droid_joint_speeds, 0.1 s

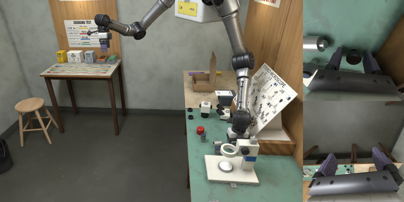R joints 35 25 -26 95 -141 114 51, 541 -253 1204, 1 0 -100, -39 -92 -1, 94. L joints -23 12 36 64 28 -55 16, 80 528 800, 0 0 -100, -90 44 0, 58. Torso joints 667. Base. Camera 836 1172 1587, -34 -80 -49, -91 41 -3

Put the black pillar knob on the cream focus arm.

[0.00, 0.00, 0.00, 0.00, 0.00, 0.00, 0.00, 0.00, 0.00, 0.00, 0.00, 0.00, 0.01, 0.01, -0.01, 0.81, 0.000, 0.000, 0.000, 0.00]
